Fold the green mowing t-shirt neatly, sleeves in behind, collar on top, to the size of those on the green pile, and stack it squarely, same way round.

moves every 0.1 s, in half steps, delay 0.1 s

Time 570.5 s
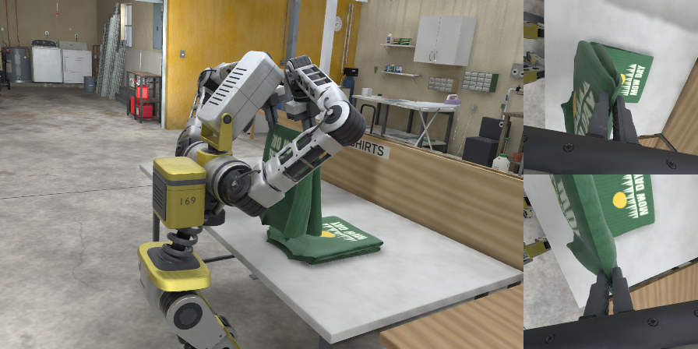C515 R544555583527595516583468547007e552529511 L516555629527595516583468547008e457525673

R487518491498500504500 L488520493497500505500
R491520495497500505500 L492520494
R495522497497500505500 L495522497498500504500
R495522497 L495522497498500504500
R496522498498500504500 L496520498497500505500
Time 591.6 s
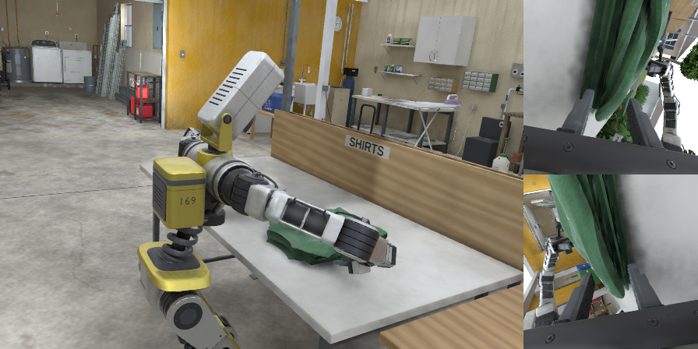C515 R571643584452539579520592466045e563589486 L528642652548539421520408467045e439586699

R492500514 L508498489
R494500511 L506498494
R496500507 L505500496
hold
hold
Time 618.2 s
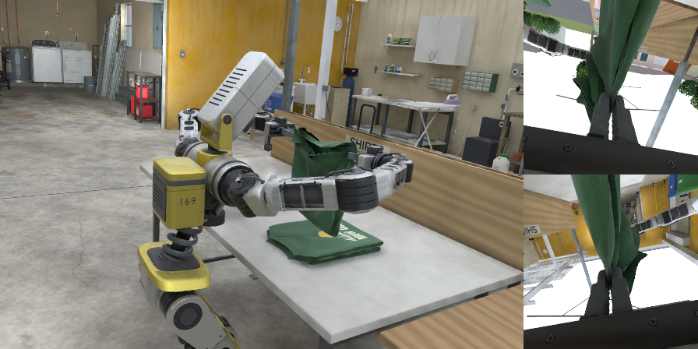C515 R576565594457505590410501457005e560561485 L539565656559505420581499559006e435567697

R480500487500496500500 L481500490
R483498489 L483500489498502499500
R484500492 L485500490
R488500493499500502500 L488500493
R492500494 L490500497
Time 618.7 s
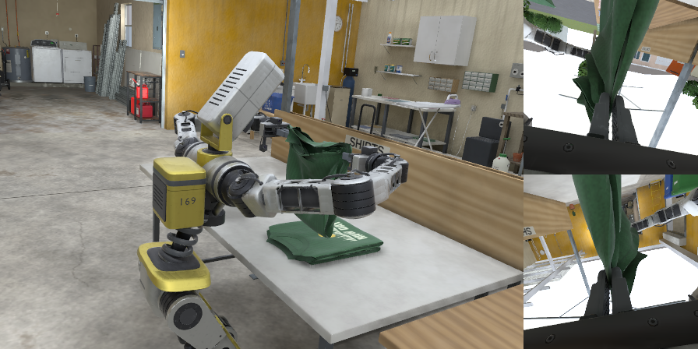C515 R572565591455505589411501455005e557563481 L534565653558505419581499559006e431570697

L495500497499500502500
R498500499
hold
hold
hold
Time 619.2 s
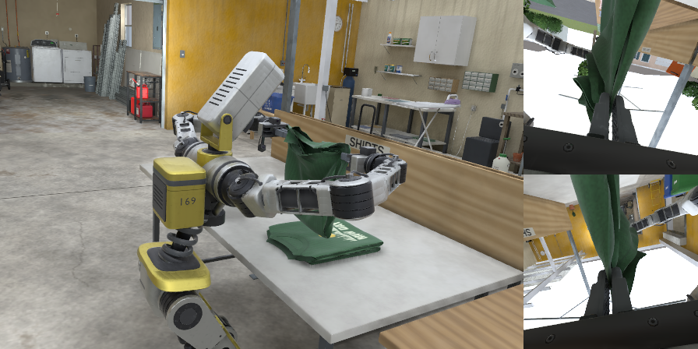C515 R571565590455506589410500455005e556563480 L533565652558505419581500559006e429570696

hold
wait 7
B498500502
B487500510
B472499521
L493496501 B460499530
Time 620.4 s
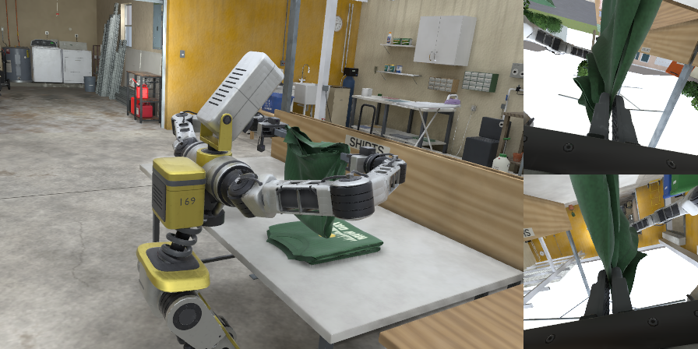C515 R570566591454505589411500454005e556563480 L532566652559505420581500559006e427570695

B459499532
B469500525
B486500512
L507502500 B498500505
B502499507
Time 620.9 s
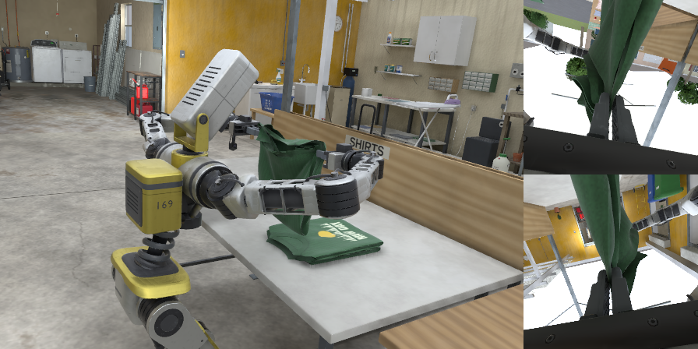C515 R552565591447506584415500447005e549563480 L508565649566505425575500567006e401570683

B502500514
B501500521
L499500502 B500500527
L499500502 B499500533
R500498500 B499500539
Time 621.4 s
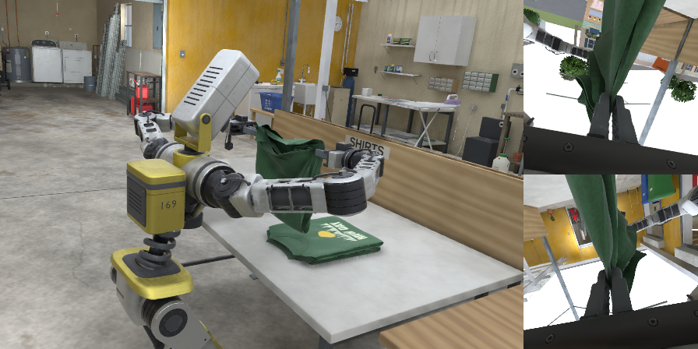C515 R551565598442506581419500442005e554563487 L504565653571505429571500571006e395570680

B500500544
R499500502 L499500502 B500500550
B500500555
B500500559
B500500563
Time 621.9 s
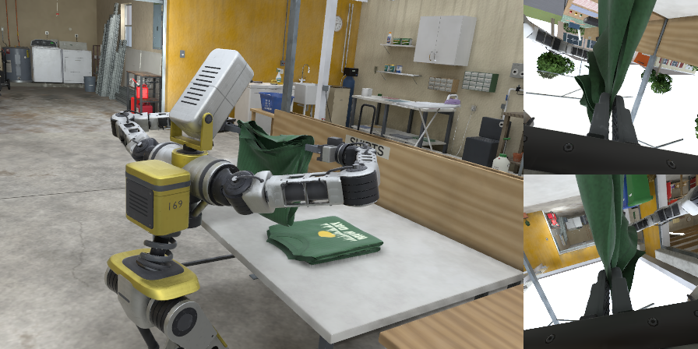C515 R543565615429505570430500429005e565563506 L488565661582505442558500582006e375570669

L500500500 B500500568
B500500572
B500500575
B500500578
B500500581
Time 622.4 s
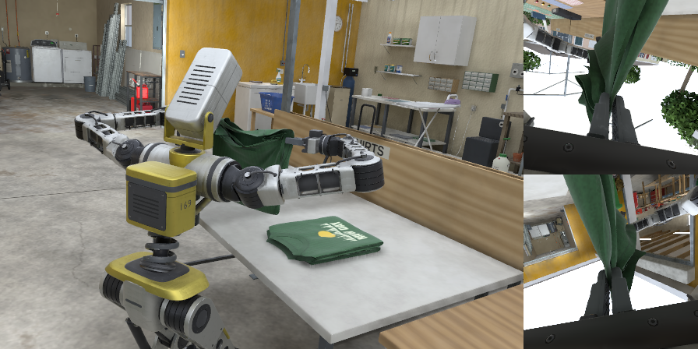C515 R527565637413505550450500413005e576563537 L461565668593505465535500594006e350570647

B500500583
B500500585
B500500586
B500500587
B500500588
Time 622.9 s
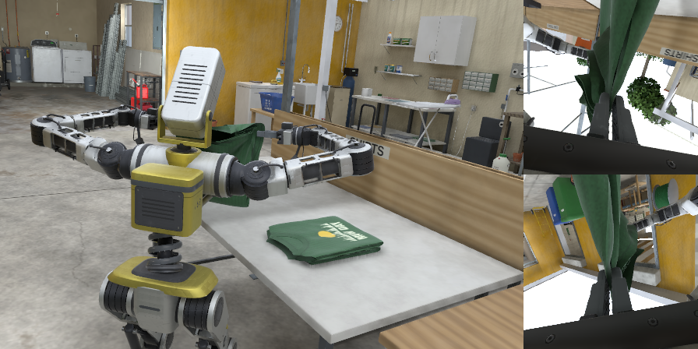C515 R500565657402505521479500402005e577563577 L428565666600505495505500600006e329570612

B500500588
R498500500 B500500587
B500500586
R500498500 B500500585
B500500583
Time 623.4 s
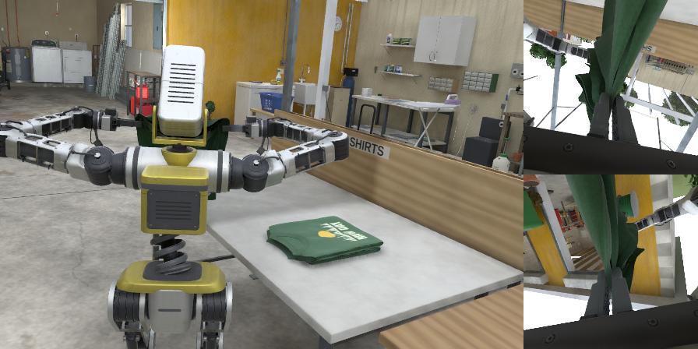C515 R467565668401506489511500401005e565563617 L396565654596505527473500596006e319570571

B500500581
B500500578
B500500575
B500500571
B500500568
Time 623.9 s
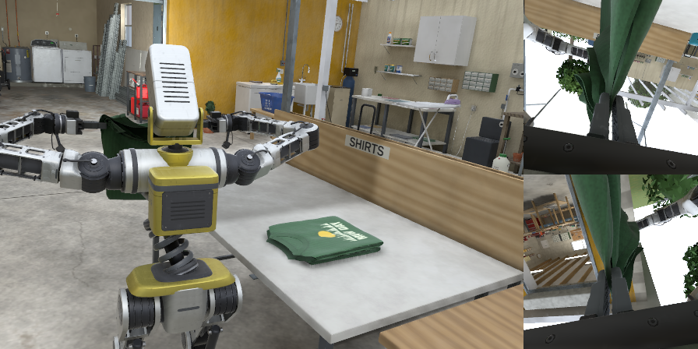C515 R435565668408505460540500408005e544563648 L371565634584505554446500584006e322570533

B500500564
B500500559
R502500501 B500500554
B500500550
B500500544
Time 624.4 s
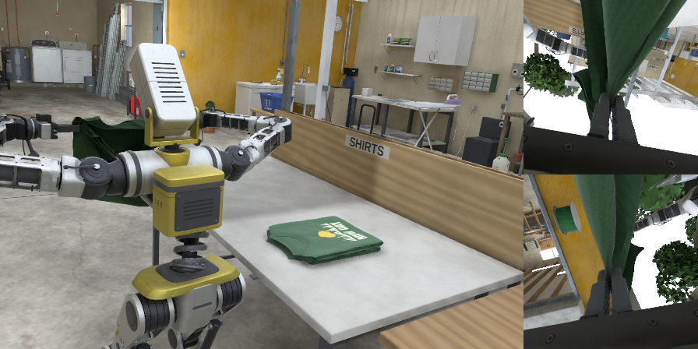C515 R411565662420505440560500420005e522563668 L356565614569505572428500570006e332570504

B500500538
R503500500 B500500533
B500500527
L501500501 B500500521
B500500515
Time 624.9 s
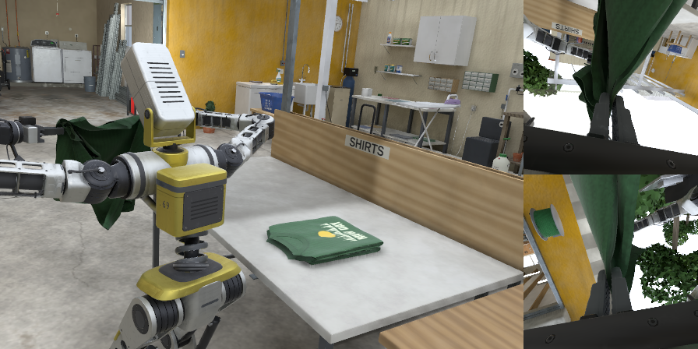C515 R398565656429505430570500429005e507563677 L350565601559505581419500559006e340570489

R501500501 B500500509
B501500503
B506500500
B515500499
B525500500
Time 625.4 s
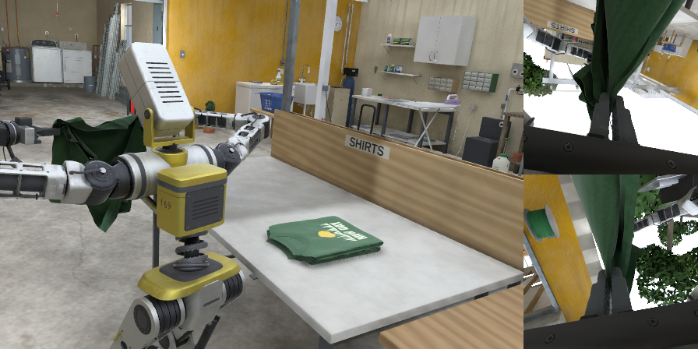C515 R395565655431505428572500431005e503563679 L349565599557505582418500557006e342570486

B533500500
B541500500
B548500500
B555500500
B560500500
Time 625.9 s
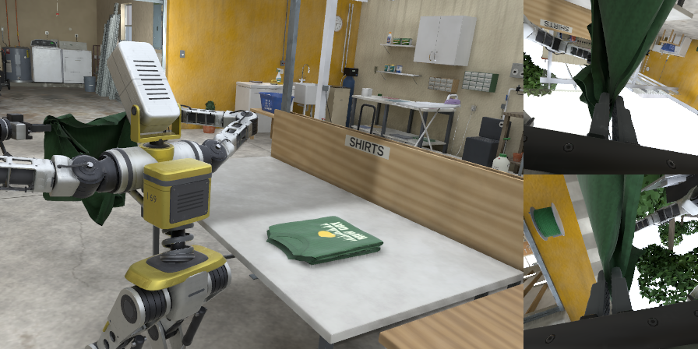C515 R381565668431505428572500431005e489563691 L335565611557505582418500557006e328570499

B564500500
B568500500
B570500500
L499500501 B571500500
B571500500
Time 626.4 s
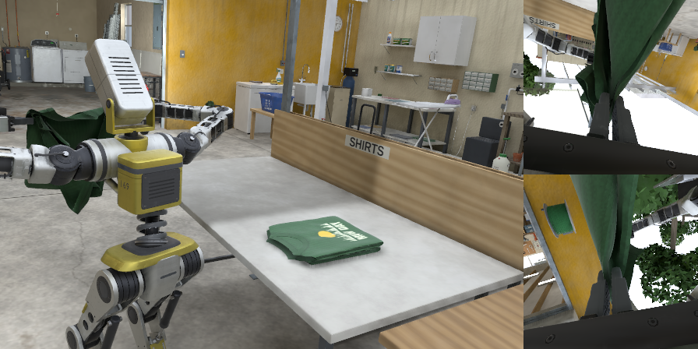C515 R355565691431506428572500431005e463563714 L309565635557505582418500557006e302570522

B571500500
B568500500
B564500500
B560500500
B555500500
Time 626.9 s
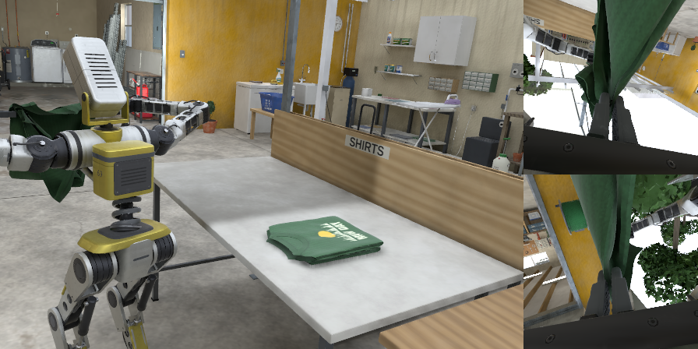C515 R327565716431505428572500431005e436563739 L281565659557505582418500557006e275570547

B548500500
B541500500
B533500500
B524500500
B515500500
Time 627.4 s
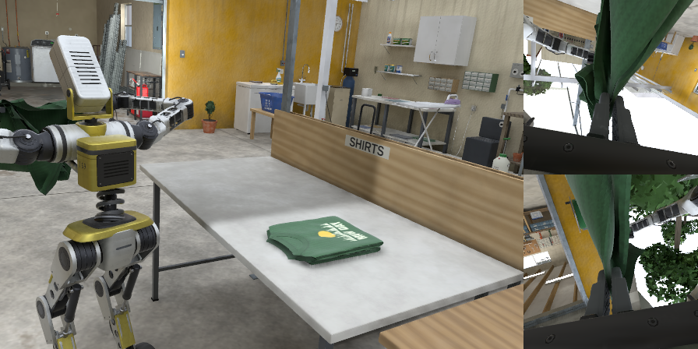C515 R309565732431505428572500431005e418563755 L263565676557505582418500557006e257570563

B507500499
B502500497
B500500492
B501500486
B502500479
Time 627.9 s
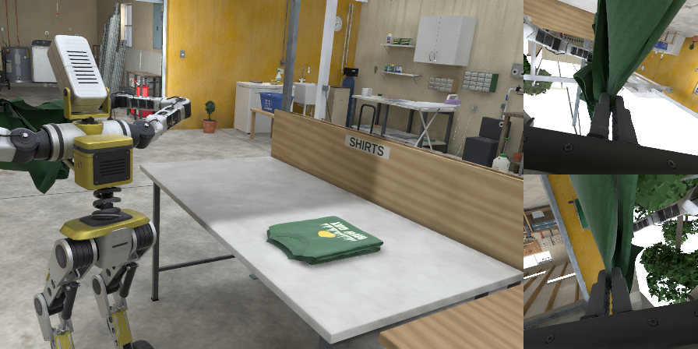C515 R307565735430505429571500430005e416563757 L261565679558505582418500558006e253570567

B503500473
L501500501 B504500467
B505500461
R501500501 B505500456
B505500451
